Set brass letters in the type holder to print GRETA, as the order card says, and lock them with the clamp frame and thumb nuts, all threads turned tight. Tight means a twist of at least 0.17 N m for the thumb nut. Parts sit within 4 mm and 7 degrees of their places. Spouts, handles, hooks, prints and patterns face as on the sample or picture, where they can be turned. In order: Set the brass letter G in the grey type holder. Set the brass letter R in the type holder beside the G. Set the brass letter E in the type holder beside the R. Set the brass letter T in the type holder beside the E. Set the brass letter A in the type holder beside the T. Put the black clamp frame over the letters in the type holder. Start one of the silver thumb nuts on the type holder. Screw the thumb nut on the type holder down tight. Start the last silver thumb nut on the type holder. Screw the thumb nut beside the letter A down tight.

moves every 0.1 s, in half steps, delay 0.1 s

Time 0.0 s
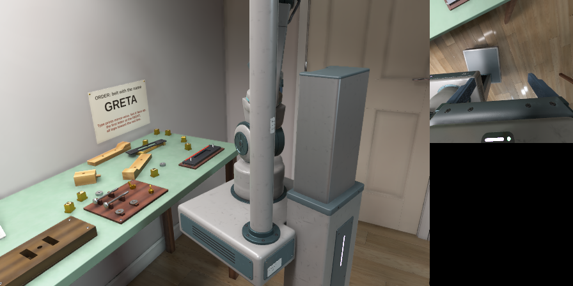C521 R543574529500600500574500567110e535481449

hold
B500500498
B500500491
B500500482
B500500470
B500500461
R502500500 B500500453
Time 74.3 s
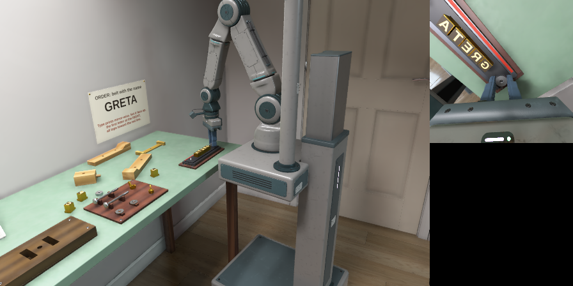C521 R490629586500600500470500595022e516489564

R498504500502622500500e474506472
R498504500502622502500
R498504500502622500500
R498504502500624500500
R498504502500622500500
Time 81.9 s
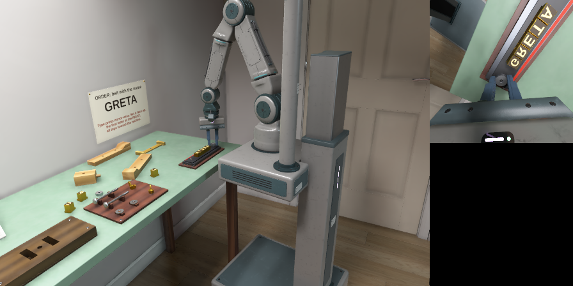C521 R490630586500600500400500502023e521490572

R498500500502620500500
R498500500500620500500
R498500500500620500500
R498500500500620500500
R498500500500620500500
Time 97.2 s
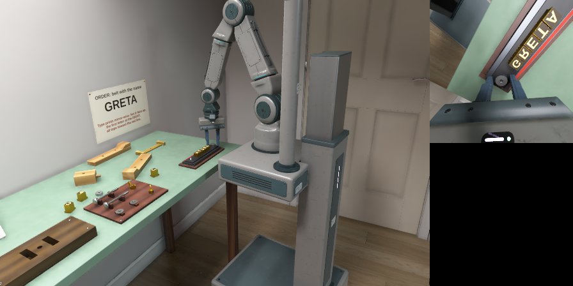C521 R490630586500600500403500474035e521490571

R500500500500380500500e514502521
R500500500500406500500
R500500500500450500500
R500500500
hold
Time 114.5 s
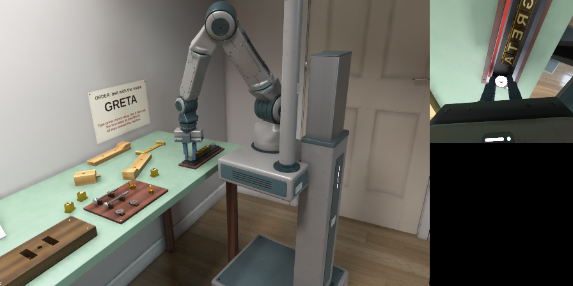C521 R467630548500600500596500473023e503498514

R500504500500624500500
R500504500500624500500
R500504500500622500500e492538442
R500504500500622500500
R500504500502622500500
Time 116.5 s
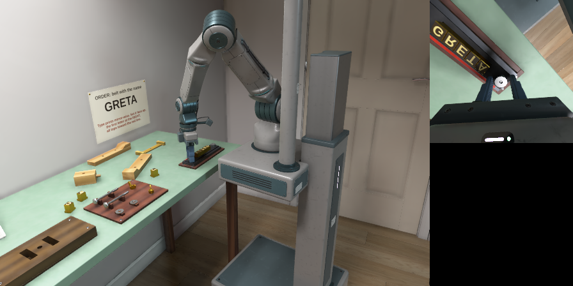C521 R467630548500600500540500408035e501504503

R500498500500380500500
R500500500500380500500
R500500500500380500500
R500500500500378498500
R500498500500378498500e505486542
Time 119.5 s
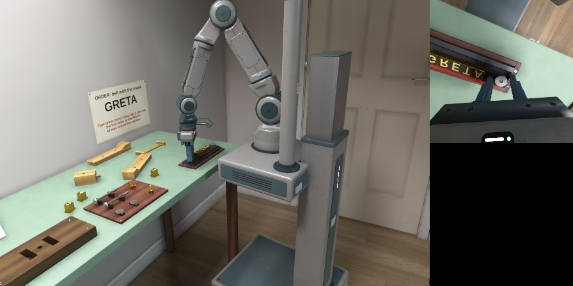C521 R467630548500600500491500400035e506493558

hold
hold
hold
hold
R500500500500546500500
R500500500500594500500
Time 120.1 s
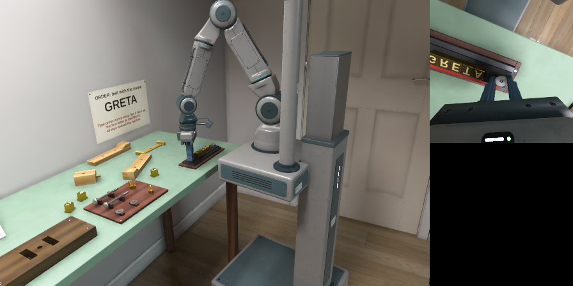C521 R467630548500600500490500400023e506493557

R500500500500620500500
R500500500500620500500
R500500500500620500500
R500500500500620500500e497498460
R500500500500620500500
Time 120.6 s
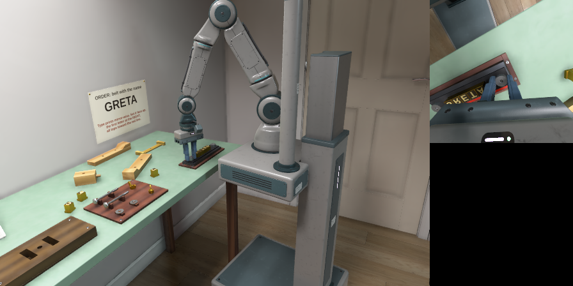C521 R467630548500600500415500448023e506492551

R500500500502620500500
R500500498502620500500
R500500498500622500500
R500500498500620500500
R500500500500620500500
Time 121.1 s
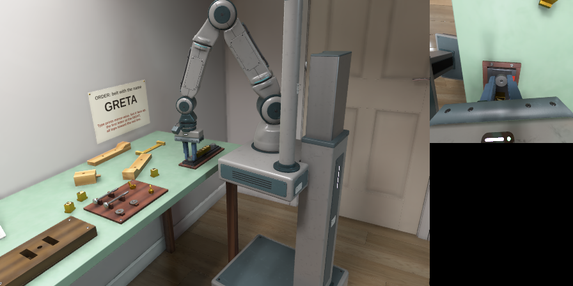C521 R467630548500600500412500548023e505492542

R500500500500620500500
R500500500500620500500e497504458
R500500500502620500500
R500500500502620500500
R500500500500620500500
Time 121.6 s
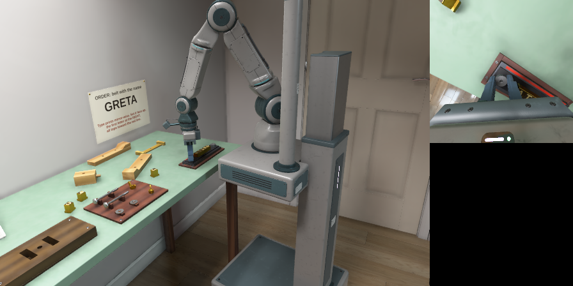C521 R467630548500600500497500600023e505493532

R500500500502620500500
R500500500502622500500
R500500500502622500500
R500500500502620500500e496514450
R500500500502620500500
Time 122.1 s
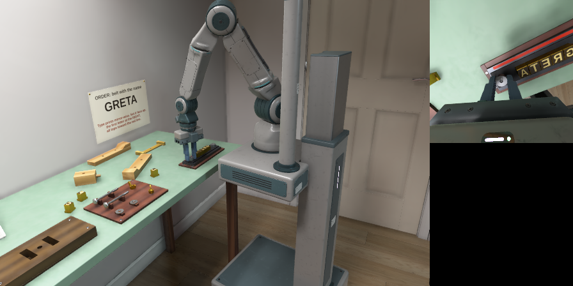C521 R467630548500600500586500552023e504495523

R500500500502620500500
R500500500500620500500
R500500500500620500500e494524444
R500500500502620500500
R500500500502620500500
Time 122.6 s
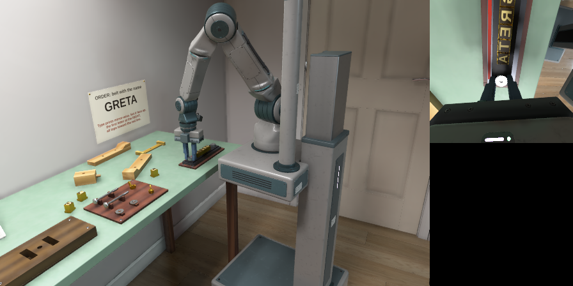C521 R467630548500600500588500452023e503499511

R500500500500622500500
R500500500500622500500
R500500500500620500500e496536446
R500500500500620500500
R500500500502620500500
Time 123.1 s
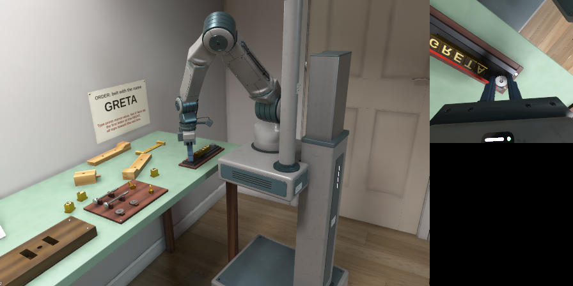C521 R467630548500600500503500400023e501507498

R500500500502622500500
R500500500502614500500
R500500500500574500500
R500500500500532500500
hold
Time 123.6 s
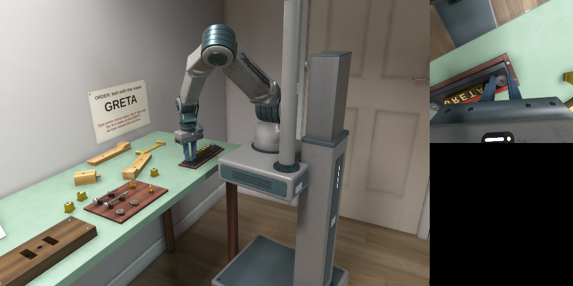C521 R467630548500600500421500438023e500515489

hold
R500500500500498500512
hold
hold
hold
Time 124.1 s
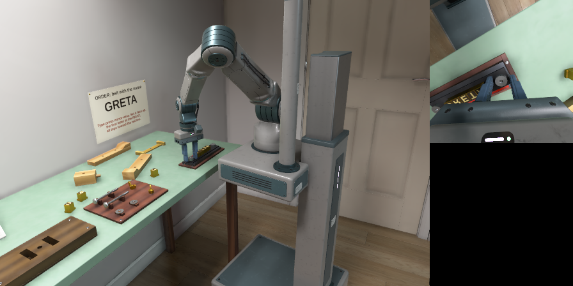C521 R467630548500600500420500440035e500515489

R502500500500492500500e500504496
R502500500500454500500
R500500500500410500500
R500498500500386500500
R500498502500380500500e505464542
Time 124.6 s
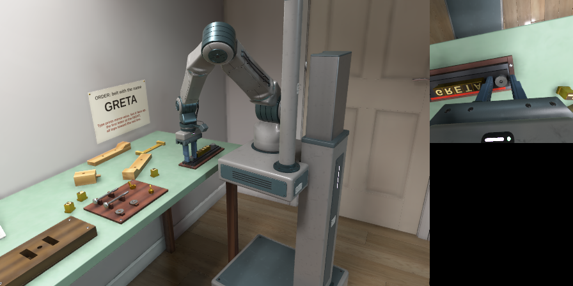C521 R467630547500600500450500414035e501513491

R500500500500378500500
R500500500500378500500
R500500500500380500500
R502498500500380500500e506470548
R500500500500380500500
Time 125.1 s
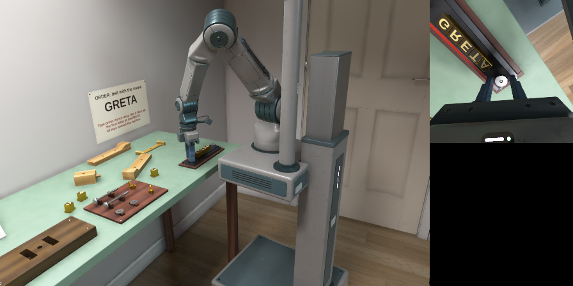C521 R467630548500600500549500413035e502504503

R500500500500378500500
R500500502500378500500
R500498502500380498500
R500498500500380498500e505484544
R500500498498380500500
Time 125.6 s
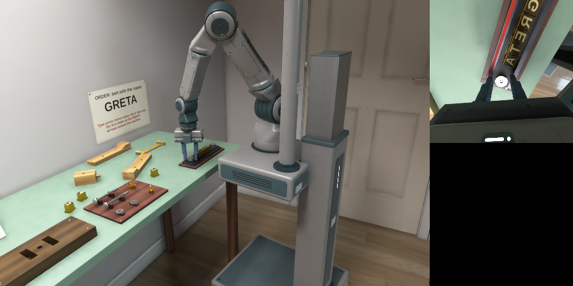C521 R467630548500600500600500510035e503497518

R500500500498380500500
R500500502500380500500
R500500500500378500500e503490534
R500500500500380500500
R502500500500380498500
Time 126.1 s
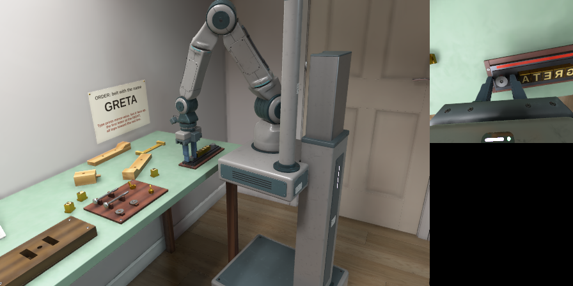C521 R467630547500600500551500586035e504494527

R500498500500380500500
R500498500500380500500
R500500502500380500500
R500500500500380498500
R500500500500380500500
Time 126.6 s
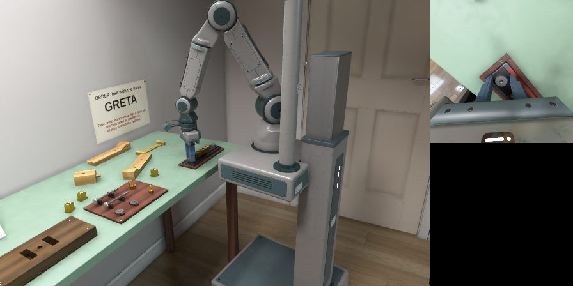C521 R467630548500600500451500587035e505492536

R500498500500380500500
R502500502500380500500e502498530
R500500500500380498500
R500500500500378498500
R500500500498380500500
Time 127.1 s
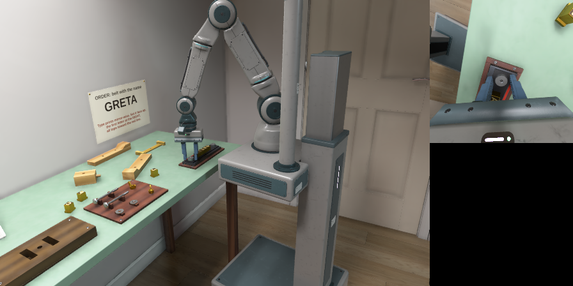C521 R467630547500600500400500501035e505492544

R500500500498380500500
R502500500500380500500e502502530
R500500500500380500500
R500500500500380500500
R500500502500388500500
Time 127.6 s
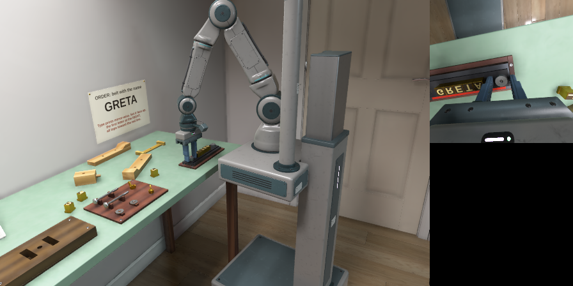C521 R467630547500600500449500414035e506492553

R500500500500426500500
hold
R500500500500494500500
R500500500500500500465
hold
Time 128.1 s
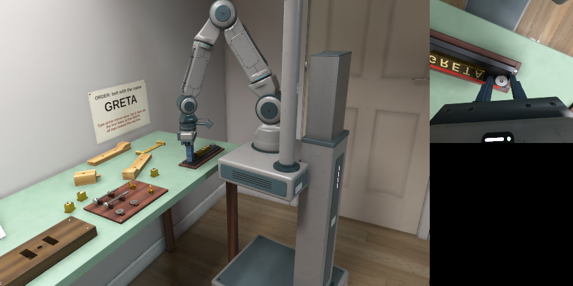C521 R467630548500600500491500400035e506493558

hold
hold
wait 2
R500500500500546500500e501498482
R500500500500594500500
R500500500500620500500
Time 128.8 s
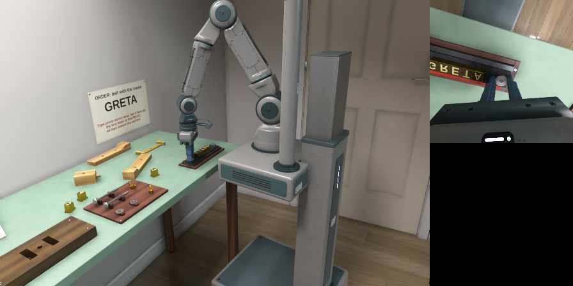C521 R467630548500600500471500404023e506492557

R500500500500620500500
R500500500500620500500e497496462
R500500500500620500500
R500500500500620502500
R500500500500620502500
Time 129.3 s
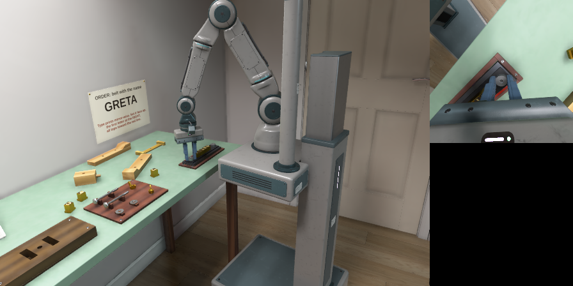C521 R467630548500600500403500477023e506492548

R500500500500620500500
R500500500500622500500
R500500500500622500500e497502460
R500500500500620500500
R500500500502620500500
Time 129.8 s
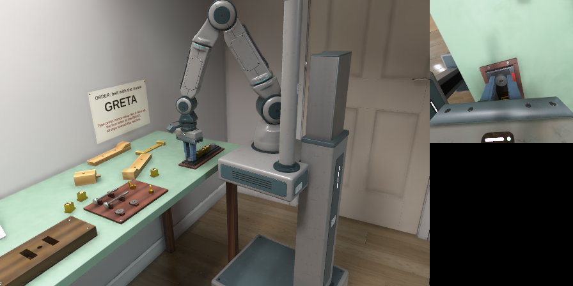C521 R467630548500600500432500573023e505492540

R500500500502620500500
R500500500500620500500
R500500500500620500500
R500500500500620500500
R500500500502620500500e496510454
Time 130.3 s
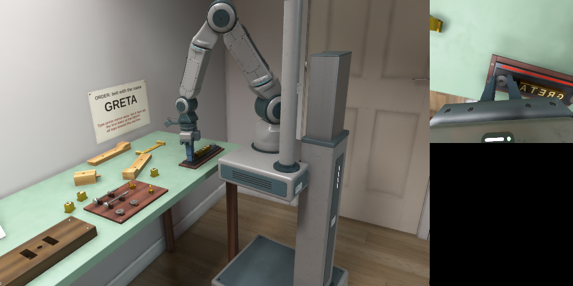C521 R467630548500600500538500592022e504493529

R500500500502620500500
R500500500502620500500
R500500500502620500500
R500500500502620500500e496516448
R500500500502622500500
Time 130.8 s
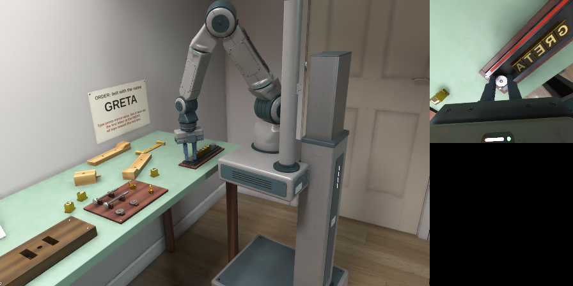C521 R467630547500600500597500524022e504496521

R500500500500622500500
R500500500500620500500e494524446
R500500500500620500500
R500500500502620500500
R500500500502620500500
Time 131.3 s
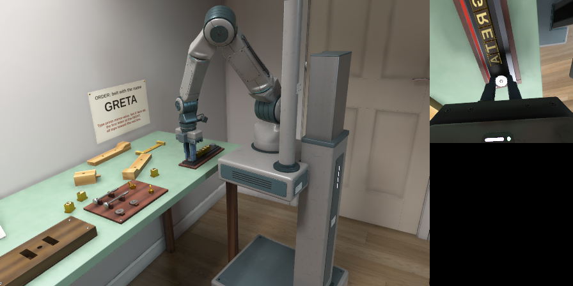C521 R467630548500600500569500427022e502501508

R500500500502620500500e496534444
R500500500500622500500
R500500500500622500500
R500500500502620500500e496538450
R500500500502620500500
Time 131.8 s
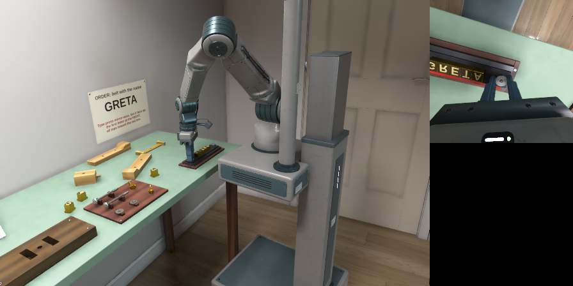C521 R467630548500600500472500404022e501509496

R500500500502614500500
R500500500500576500500
hold
hold
hold
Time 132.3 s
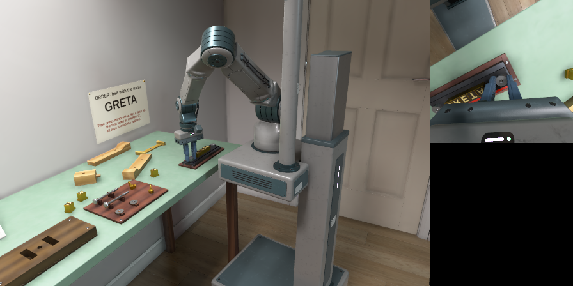C521 R467630548500600500420500440022e500515488

R500500500500500500512
Re501506492
hold
hold
R500498502500474500500
R500498502500430500500
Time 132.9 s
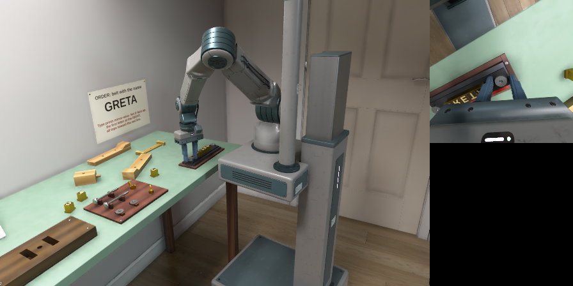C521 R467630547500600500420500440034e500516487

R500500500500394500500
R502500500500382500500e505464540
R500500500500380500500
R500500500500378500500
R500500502500378500500e506466548
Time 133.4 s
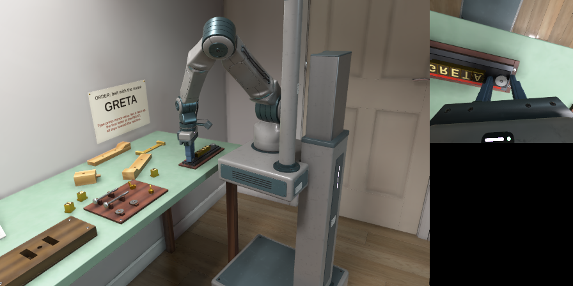C521 R467630547500600500488500401034e501509496

R500498502500380500500
R500498500500380500500
R500498500498378500500e506472550
R502500500498378500500
R502500500500380500500
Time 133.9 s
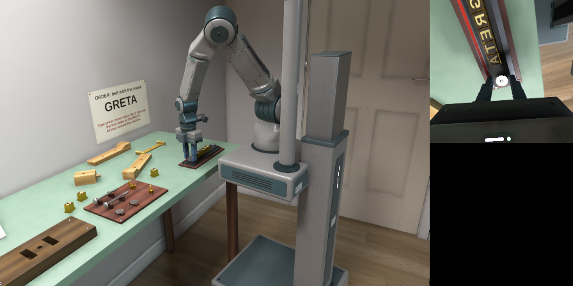C521 R467630548500600500580500441034e503501508

R500500500500380500500
R500500500500380500500
R500500500500380498500
R500500500500380500500
R500498500500378500500e503488538
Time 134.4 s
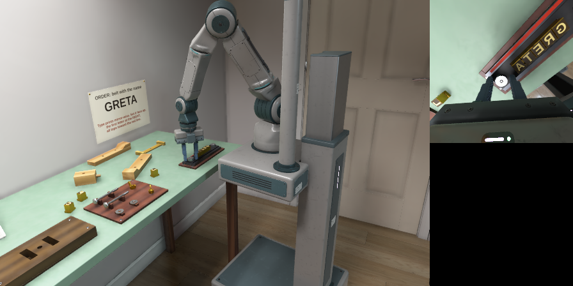C521 R467630548500600500592500540034e504496521

R500498502500378500500
R500500500500380498500
R500500500500380498500
R500500500500380500500
R500498500498380500500
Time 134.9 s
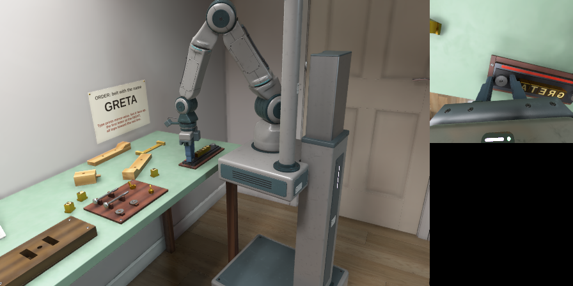C521 R467630548500600500511500599034e504493531

R502500502498380500500
R500500502500380500500e502498530
R500500500500380500500
R500500498500380500500
R500500500500380500500
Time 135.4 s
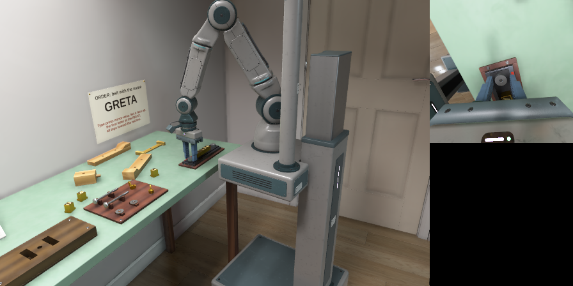C521 R467630547500600500420500559034e505492540

R500500502500380500500
R500498500500380500500
R500500500500380500500e502500530
R502500500500380500500
R500500500500380498500
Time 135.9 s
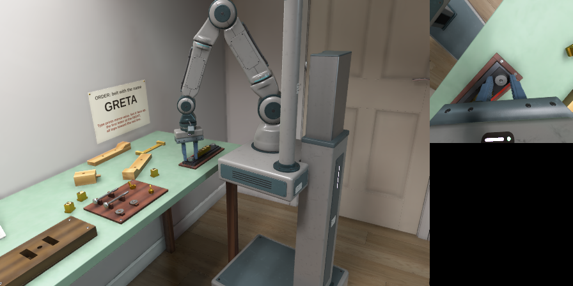C521 R467630548500600500408500460034e506492548

R500500502500380498500
R500500500500380500500e502504532
R502500500498380500500
R502500500498380500500e505512566
R498500502500404500500e505514572
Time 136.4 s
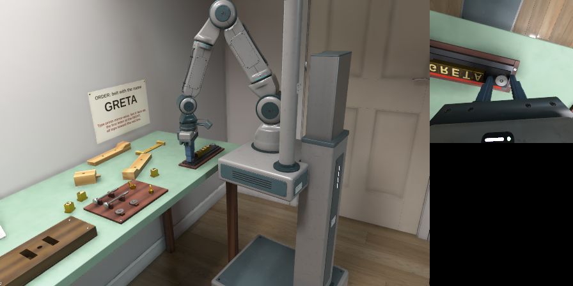C521 R467630547500600500488500401034e506492557

R498500502500450500500
R498500498500486500500
R500500498
R500500500500500500465
hold
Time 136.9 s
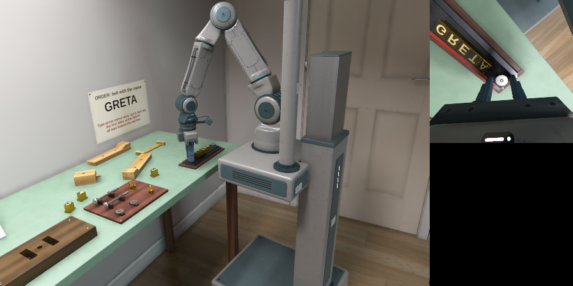C521 R467630548500600500531500405034e507494566

hold
hold
hold
hold
R500500500500546500500e500498500
R500500500500592500500
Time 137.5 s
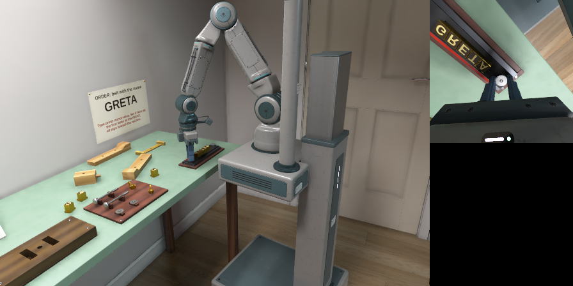C521 R467630547500600500530500405023e507494566

R500500500500618500500
R500500500500618500500
R500500500500618502500
R500500500500618502500
R500500500500620500500
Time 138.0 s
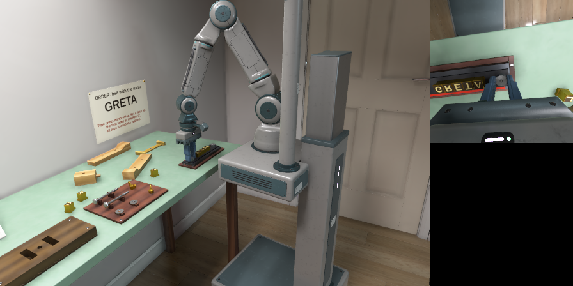C521 R467630548500600500436500423023e506493560

R500500500500620500500
R500500500500618500500
R500500500500618500500
R500500500502618500500
R500500500502618500500
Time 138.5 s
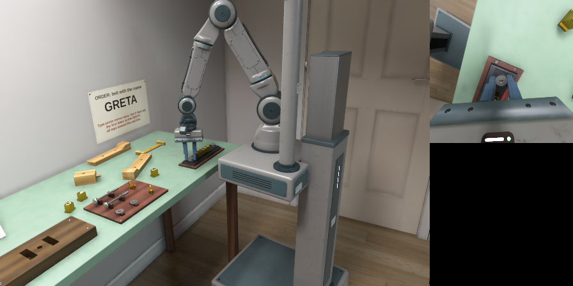C521 R467630548500600500401500515023e506492552

R500500500500618500500e497498460
R500500500500618500500
R500500500500618500500
R500500500500618500500
R500500500500618500500
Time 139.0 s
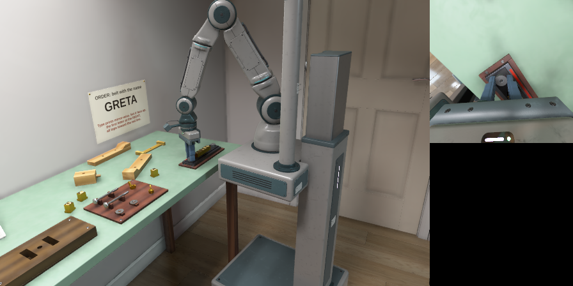C521 R467630548500600500462500592023e505492543

R500500500502618500500
R500500500502618500500
R500500500502618500500
R500500500502618500500
R500500500502618500500
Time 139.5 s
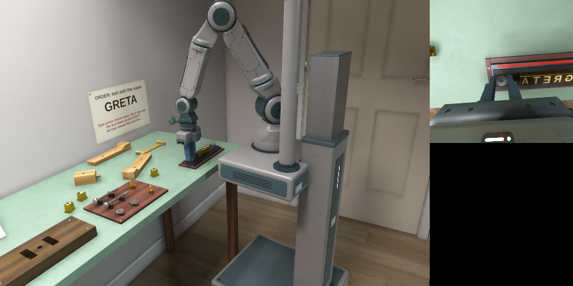C521 R467630548500600500559500581023e505492535

R500500500502618500500
R500500500502620500500e496510452
R500500500502620500500
R500500500500618500500
R500500500500618500500
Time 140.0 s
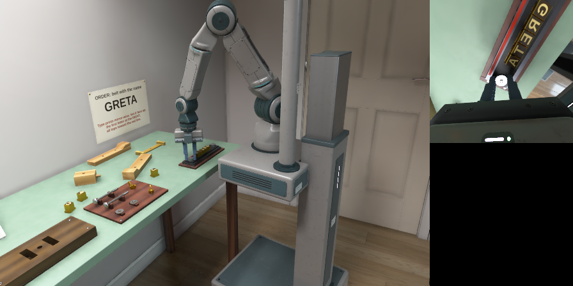C521 R467630548500600500600500490023e504494525

R500500500500618500500
R500500500500618500500e496520446
R500500500500618500500
R500500500500618500500
R500500500502620500500
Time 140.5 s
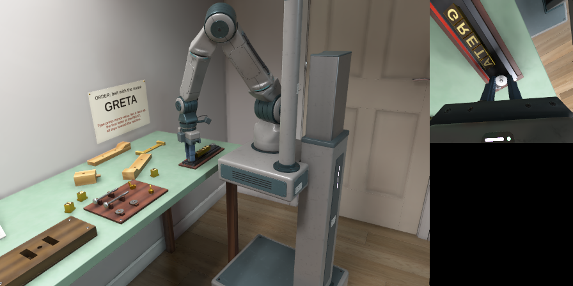C521 R467630548500600500544500410023e503499513

R502500500502620498500
R502500500500614500500e493536440
R502500500500578500500
hold
hold
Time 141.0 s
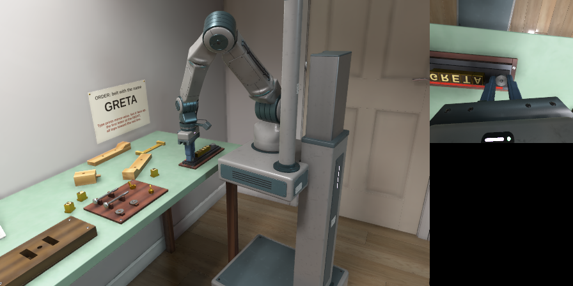C521 R467630548500600500463500407023e502505500

hold
R500500500500528500500
R500500500500550500500
R500500500500544500500
R500500500500522500500
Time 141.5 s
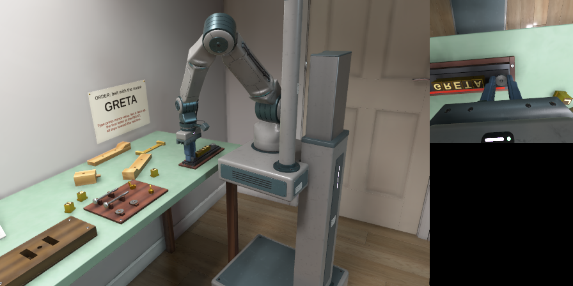C521 R467630548500600500445500416023e501507498

hold
hold
R500500500500502500519
hold
hold
